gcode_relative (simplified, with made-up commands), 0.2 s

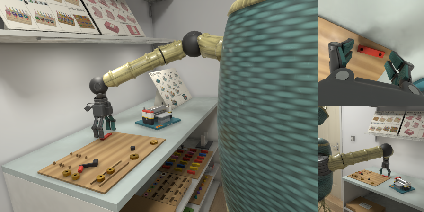R 846 77 37, 0 1 -100, 52 -86 -1, 92. Base. Camera -102 480 395, 76 -60 -24, -63 -77 -7

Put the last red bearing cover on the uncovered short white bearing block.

G91 G1 X-0.2 Y-0.8 Z-8.9
